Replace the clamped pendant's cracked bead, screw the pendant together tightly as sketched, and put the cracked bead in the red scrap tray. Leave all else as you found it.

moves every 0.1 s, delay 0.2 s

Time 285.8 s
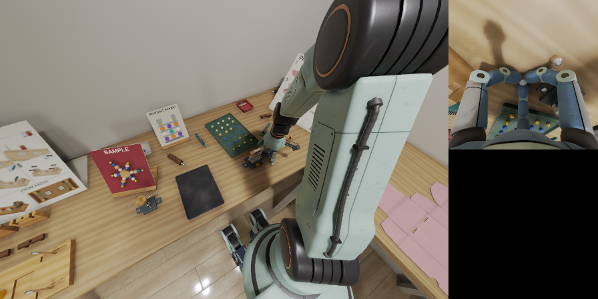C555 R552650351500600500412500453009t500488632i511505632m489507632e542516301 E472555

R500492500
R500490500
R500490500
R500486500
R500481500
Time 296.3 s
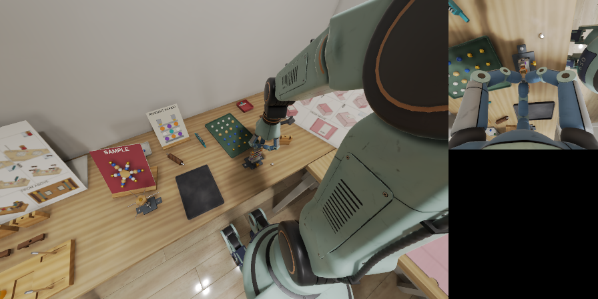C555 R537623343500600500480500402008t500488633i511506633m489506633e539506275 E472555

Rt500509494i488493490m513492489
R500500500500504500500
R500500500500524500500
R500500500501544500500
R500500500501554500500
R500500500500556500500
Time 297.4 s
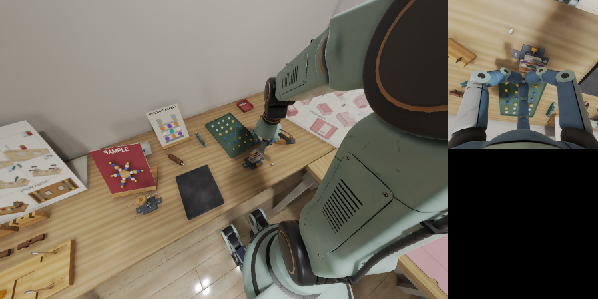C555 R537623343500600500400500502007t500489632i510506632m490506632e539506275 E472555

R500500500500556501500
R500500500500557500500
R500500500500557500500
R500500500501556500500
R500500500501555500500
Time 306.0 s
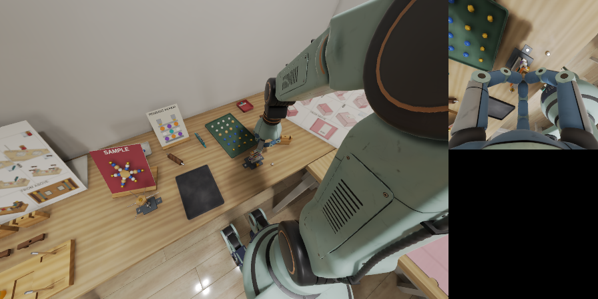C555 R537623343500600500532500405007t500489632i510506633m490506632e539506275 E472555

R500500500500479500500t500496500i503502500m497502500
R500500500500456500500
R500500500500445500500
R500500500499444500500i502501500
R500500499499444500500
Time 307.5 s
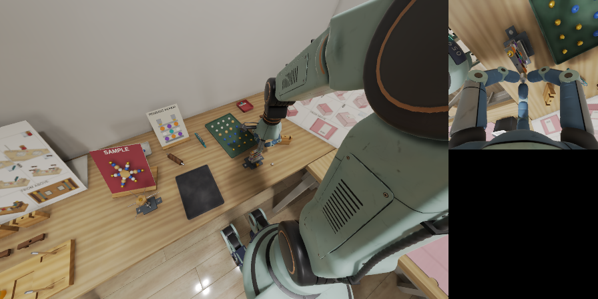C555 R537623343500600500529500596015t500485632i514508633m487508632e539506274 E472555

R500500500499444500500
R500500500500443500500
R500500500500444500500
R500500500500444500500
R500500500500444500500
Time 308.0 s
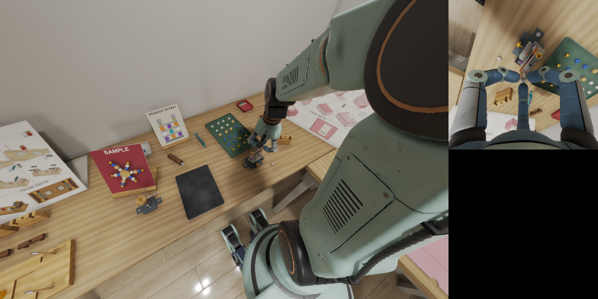C555 R537623343500600500431500572015t500485632i514508633m487508632e539506275 E472555

R500500500500444500500
R500500500499444499500
R500500500499445499500
R500500500500444500500
R500500500500444500500
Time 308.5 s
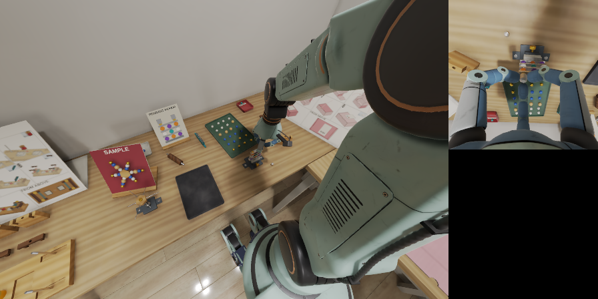C555 R537623343500600499403500477015t500485632i514508633m487508632e539506275 E472555

R500500500500444500500
R500500500500445500500
R500500500500448500500t500505500i496497500m504498500
R500500500499467500500
Rt500505500i496497500
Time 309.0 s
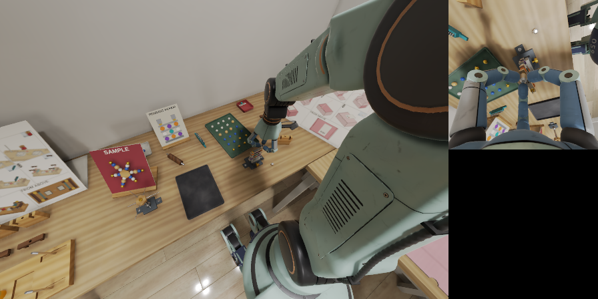C555 R537623343500600500461500408015t500485632i514508633m487508632e539506274 E472555

R500500500500498500500t500499500i495498500
Rt500502498i497498497m503498498
Rt500506496i492496493m508495494
R500501500t500507495i492495492m509495493
Rt500506496i493496495m508496494
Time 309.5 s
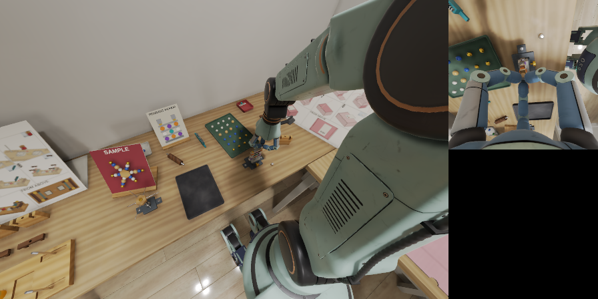C555 R537623343500600500480500402007t500489632i510505632m490506632e539506275 E472555

Rm508495494
R500501500500513500500t500507496i492495494m509494493
R500501500500535500500
R500501500500551500500t500508495i491495493m510493492
R500501500500556500500i490494492m511493491
R500501500500556500500
R500501500501556500500t500509494i489493492m512492490
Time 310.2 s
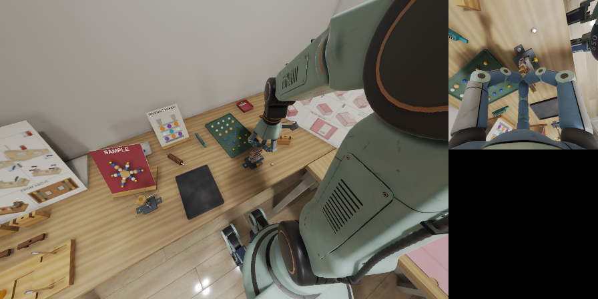C555 R537623343500600500440500420007t500489632i510505632m490506632e539506275 E472555

R500501500501557500500
R500501500500557500500
R500501500500557500500
R500501500500556500500
R501501500500557500500
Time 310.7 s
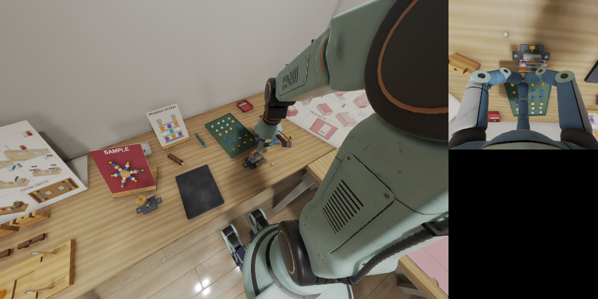C555 R537623343500600500402500522007t500489632i510505632m490506632e539506274 E472555

R501501501500557500500
R501501500501557500500
R501501500501557500500t500510493i488493491m512491489
R501501500500557500500
R501501500500556500500
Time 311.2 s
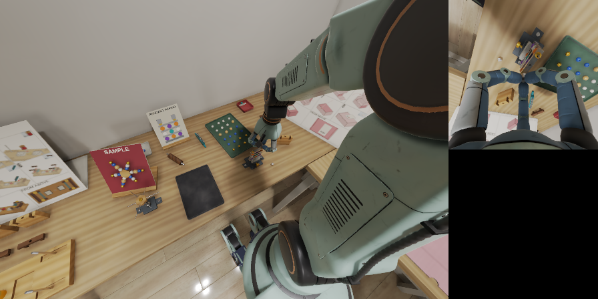C555 R537623343500600500470500595007t500489632i510505632m490506632e539506274 E472555

R501501500501557500500
R501501500501557500500
R501501500501557500500
R501501500500557500500
R501501500500556500500
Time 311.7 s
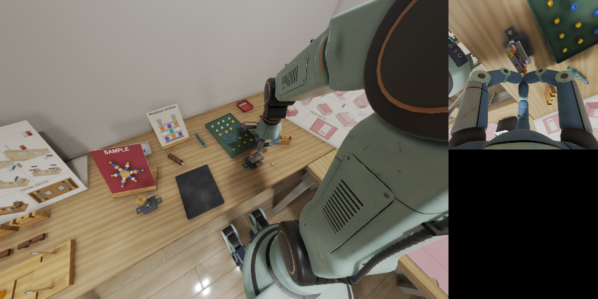C555 R537623343500600500568500574007t500489632i510505632m490506632e539506274 E472555

R501501500501556500500
R501500500501557500500
R501500500500557500500
R501501500500557500500
R501501500501557500500
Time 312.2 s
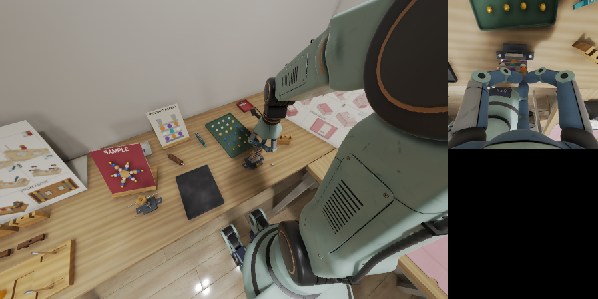C555 R537623343500600500598500479007t500489632i510505632m490506632e539506275 E472555

R500500500501556500500
R500500500500556500500
R500501500500544500500
R500501500500522500500
hold
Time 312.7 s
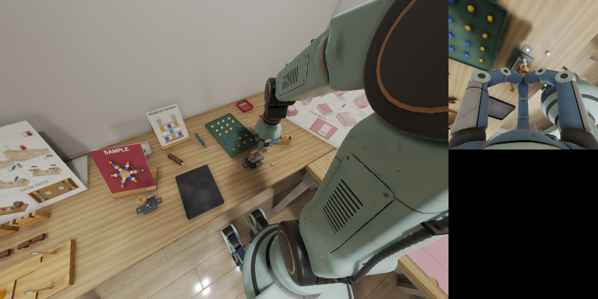C555 R537623343500600500532500405007t500489632i510505632m490506632e539506275 E472555

hold
Rt500507495i492495494m510492492
Rt500503498i497498498m503497497
Rt500499500i501500500m499501500
Rt500497500i503502500m497502500
Rt500496500m497502500
R500500500i503502500
Rt500498500
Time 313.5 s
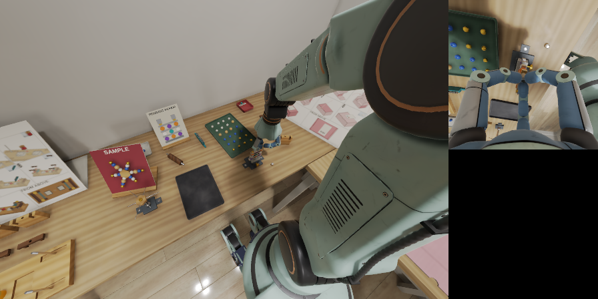C555 R537623343500600500521500402010t500487632i511506632m488507632e539506275 E472555

hold
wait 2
R500498500
R500495500
R500493500
R501492500
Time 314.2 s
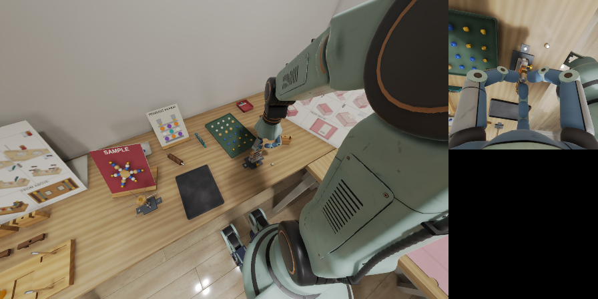C555 R537622343500600500522500402015t500484632i513508632m486508632e539506274 E472555

R502491499
R504490498500497500500
R505493498500481500500
R506497498500464500500t500498500i502501500m498501500
R506499498499456499500
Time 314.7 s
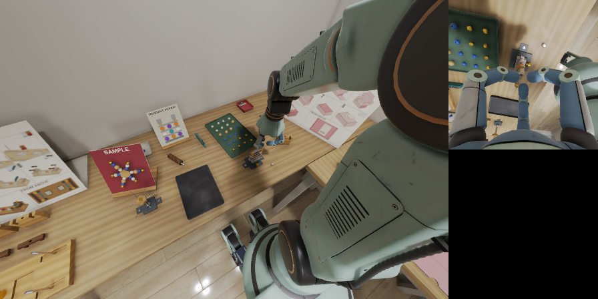C555 R539617342500600500533500406015t500484632i513508632m486508632e539505270 E472555

R506500498499454499500
R505500498500453500500
R505500498500452501500
R506500498500452500500
R506500497499452500500
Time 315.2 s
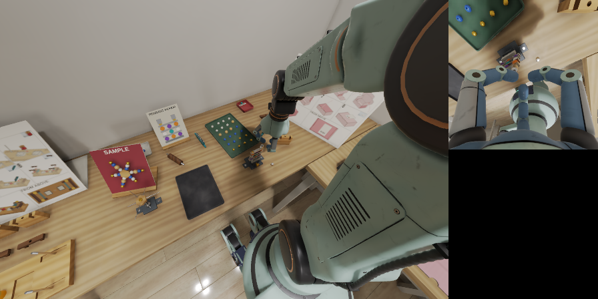C555 R542617341500600500593500463019t500482632i515509632m485509632e539505269 E472555

R506500497499453500500
R506500498500453500500
R505500498500453500500
R505500498500452500500
R505500498500453500500
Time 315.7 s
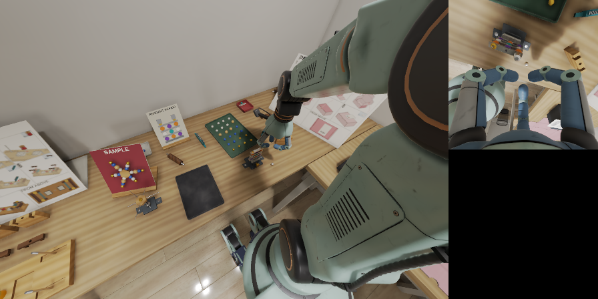C555 R545617340500600500587500549019t500482632i515509632m485509632e539505268 E472555

R506500498500453500500
R506501497499453500500
R505501497499452499500
R505501498500452499500
R505502498500453500500
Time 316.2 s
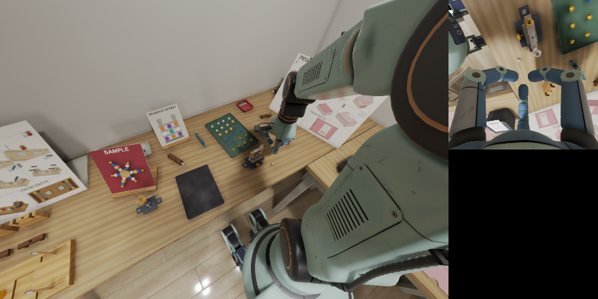C555 R548617339500600500518500598019t500482632i515509632m485509632e539505268 E472555

R505503498499453500500
R505503498499452500500
R505503498500453500500
R505503498500455500500
R506506498500468500500
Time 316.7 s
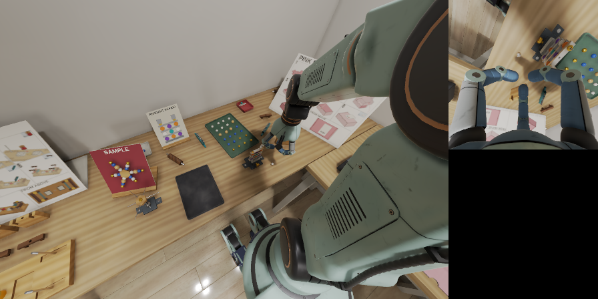C555 R550619338500600500442500581019t500482632i515509632m485509632e539505268 E472555

R506511498500484500500
R505520498500494500500
R504529498
R502535499
R500538499
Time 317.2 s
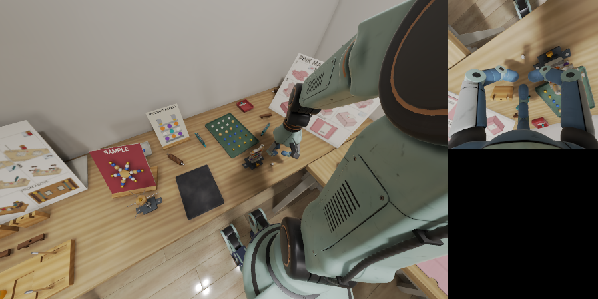C555 R554627337499600500415499552019t500482632i515509632m485509632e540506274 E472555

R500533500
R500527500
R500519500
R500512500
R500506500
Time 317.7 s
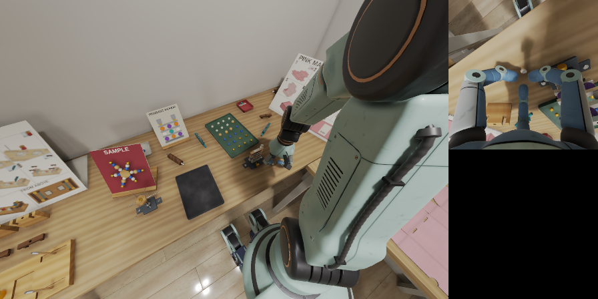C555 R554644336500600500415500552019t500482632i515509632m485509632e542510288 E472555

hold
hold
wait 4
R500503500
R500506500
R499508500
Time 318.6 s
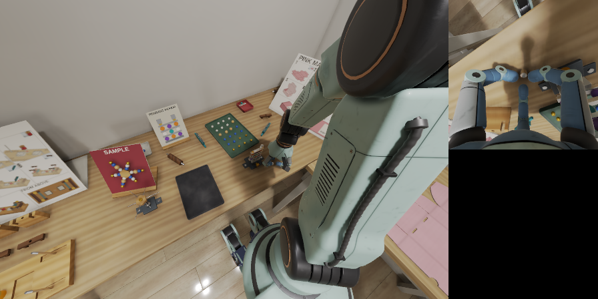C555 R554645337500600500415500552019t500482632i515509632m485509632e542510290 E472555

R499508500
R500507500
R500506500
hold
hold
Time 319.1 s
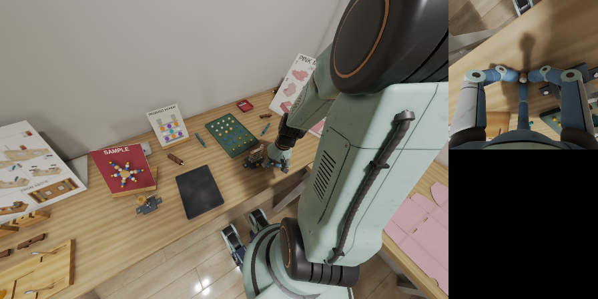C555 R554649336500600500415500552019t500482632i515509632m485509632e542512293 E472555

Rt500505500i496498500m504498500
hold
Rt500505500m504498500
Rt500504500i496498500m504497500
Rt500502500i496498500m502499500
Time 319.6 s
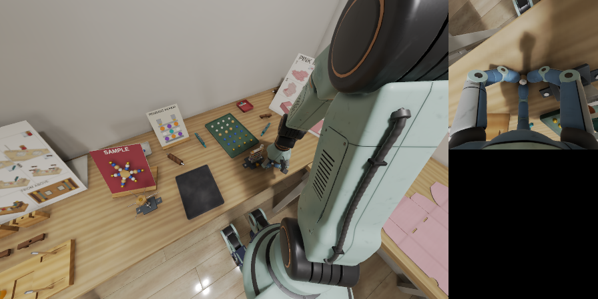C555 R554650337500600500415500552012t500487632i512507632m487508632e542512294 E472555

Rt500500499i498499498m502499498
Rt500502497i496498496m504497496
hold
Ri497498498
Rt500502499m504498498
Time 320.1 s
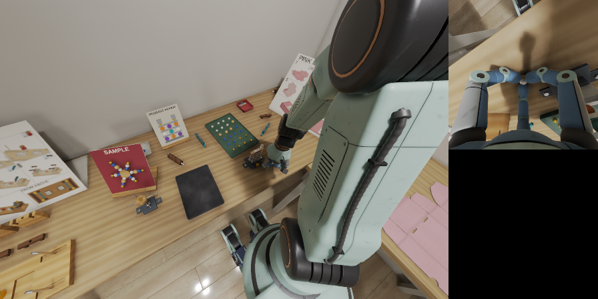C555 R554650337500600500415500552009t500488632i511506632m489506632e542512293 E472555

hold
hold
R500497500
R500493500
R500490500
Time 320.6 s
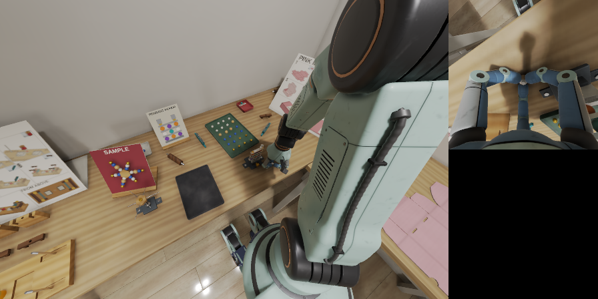C555 R554650336500600500415500552009t500488632i511506632m489506632e542512293 E472555

R500489500
R500484500
R500478500
R500469500
R500462500
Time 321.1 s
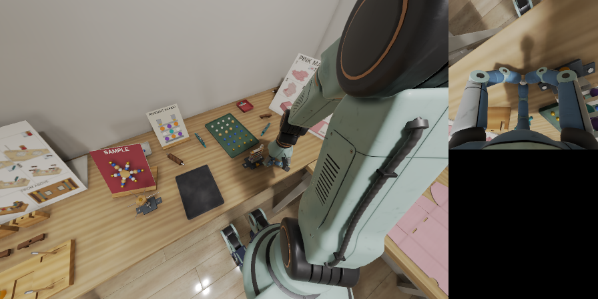C555 R554643336500600500415500552009t500488632i511506632m489506632e541509285 E472555

R499457500
R496457501
R484462501499495500500
R471472502499489500500
R462485503500484500500
